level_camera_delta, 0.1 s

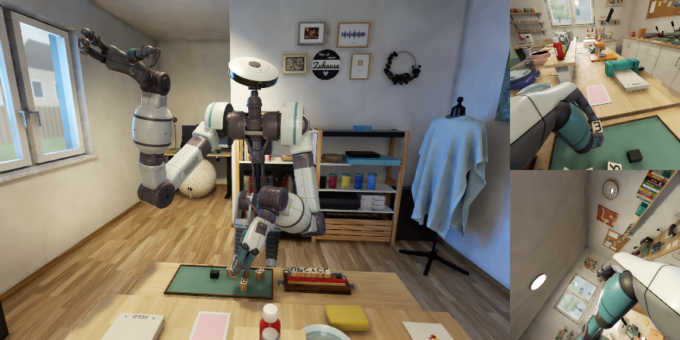R -353 -165 724, 47 -16 -87, -88 -12 -46, 119, tips 21 -14 152, 30 130 154, 6 130 155. L -55 478 721, -47 88 -1, -2 0 100, 10, tips 21 -36 153, 24 -78 155, 9 -54 84. Base. Camera 546, 0 22 97, 100 -1 0

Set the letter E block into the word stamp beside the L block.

R500500500t500500500i500500500m500500500 L529485502500501500490t501485496i502514496m500500497 B500500500
